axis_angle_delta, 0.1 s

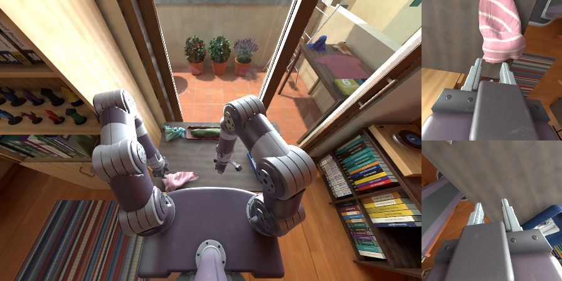R 309 -63 127, -1 -1 -100, 91 -42 0, 39. L 289 265 107, 1 0 -100, -100 0 -1, 39. Base. Head 0 57. Camera 11 1 893, 54 0 -84, 0 -100 0

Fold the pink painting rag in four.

right position: -0.2 3.6 -1.0; rotation: 0.09 0.00 1.00 5.9
left position: -0.2 0.2 -0.9; rotation: -0.08 -0.04 1.00 0.4; gripper: 3.6
base: 0.0 0.0 0.0
head: -0.1 0.0
